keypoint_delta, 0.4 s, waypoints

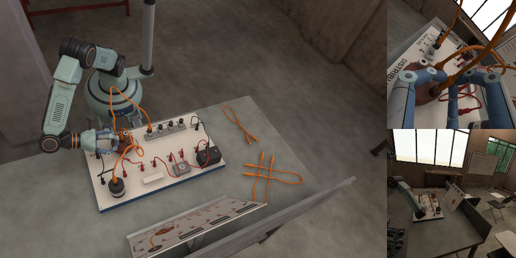R -218 918 627, 93 25 27, 31 -19 -93, 11, tips 0 -17 133, 10 8 131, -7 8 130. Base. Camera 1047, 8 79 61, 99 -10 0

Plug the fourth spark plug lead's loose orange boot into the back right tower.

R499500500503498490496502510t500507496i496494497m502495498 B500500500
